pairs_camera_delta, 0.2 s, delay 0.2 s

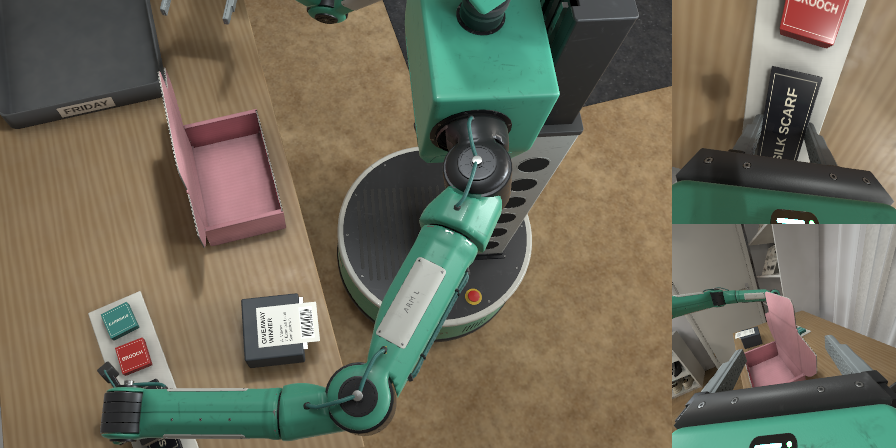R -266 -403 1276, -16 95 -27, -99 -16 5, 110. L -336 365 1245, -4 33 94, 89 -42 18, 56. Base. Camera 1310, 0 -38 -92

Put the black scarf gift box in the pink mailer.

R: position x=+0 y=+0 z=+0 rotation rx=-0.1 ry=-0.1 rz=+0.0 | L: position x=+25 y=-54 z=-34 rotation rx=+0.0 ry=+0.1 rz=+1.4 grip=-9 | base forward=+0 left=+0 turn_left=+0.0
